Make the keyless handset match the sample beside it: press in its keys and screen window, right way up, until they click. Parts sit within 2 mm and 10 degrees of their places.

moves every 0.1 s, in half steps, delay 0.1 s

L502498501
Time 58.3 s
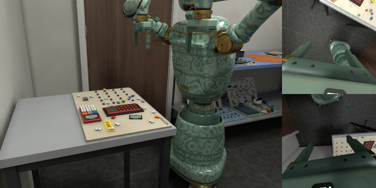C519 R507540552500600500552500415110e487490621 L562533468499600500449500586110e635476476

B501501500
R502498501 B502504499
R502498501 L500500500 B504509498
B507514497
B510519497
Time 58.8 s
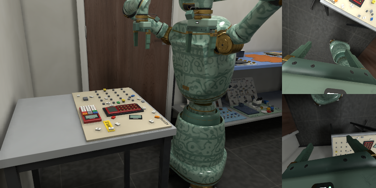C519 R507539549500600500552500414110e488490618 L562533465499600500449500586110e634475472

B512523496
B513527495
B515531494
B518535493
B520538493
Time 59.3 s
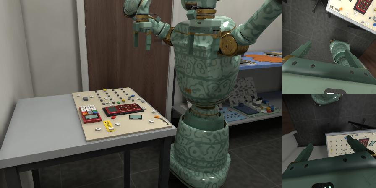C519 R507539535500600500550500413110e489490604 L561533449499600500451500587110e633475455

B521541493
B522543492
B523546491
B524548491
B526550491
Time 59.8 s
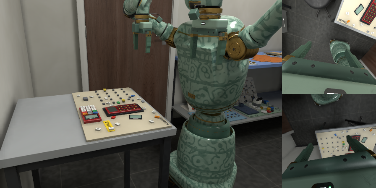C519 R507539512501600500547500412110e491490582 L558533425499600500453500588110e631475429

B526551491
B526551490
B526551490
B527551490
B526551491
